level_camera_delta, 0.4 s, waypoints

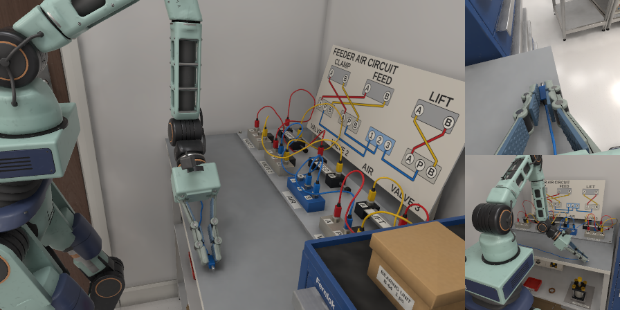R -35 472 546, 24 62 -75, -95 0 -31, 12. Base. Camera 504, 1 43 90, 100 -2 0

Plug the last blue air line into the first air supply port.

R535418540526540504488 B500500500
